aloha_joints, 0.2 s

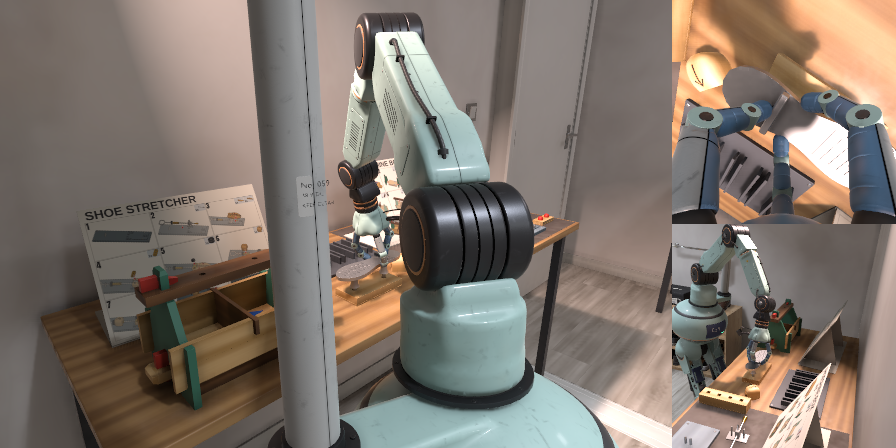R joints 13 41 96 -26 32 -99, 532 -190 87, 9 -28 -95, -31 90 -30, 38, tips 0 -21 144, 27 11 146, -28 12 146. Torso joints 299. Base. Camera -395 312 510, 88 -36 -30, -38 -92 -1
[0.222, 0.707, 1.667, -0.462, 0.558, -1.734, 0.27, 0.000, -0.021, 0.144, 0.027, 0.011, 0.146, -0.028, 0.012, 0.146, 0.299, 0.000, 0.000, 0.000]

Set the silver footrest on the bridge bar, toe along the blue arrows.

[0.224, 0.683, 1.664, -0.436, 0.585, -1.764, 0.16, 0.000, -0.007, 0.137, -0.004, -0.002, 0.129, 0.004, 0.000, 0.129, 0.299, 0.000, 0.000, 0.000]
